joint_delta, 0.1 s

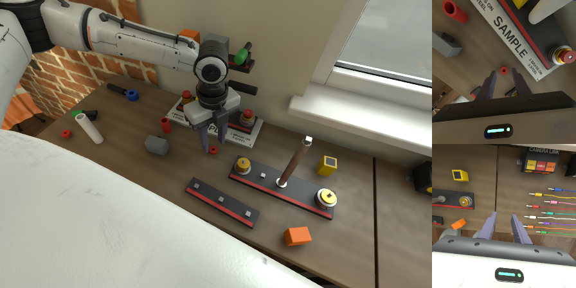R joints 98 62 -91 109 -84 95 -133, 430 -300 168, 0 0 -100, 0 -100 0, 42. L joints 94 45 -109 108 88 -74 123, 433 201 45, 0 0 -100, 87 -50 0, 45. Torso joints 314. Base. Head 28 54. Camera 135 34 513, 52 28 -81, 47 -88 0

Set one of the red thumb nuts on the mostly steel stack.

R500500500500500500501500 L481494494492484514502500
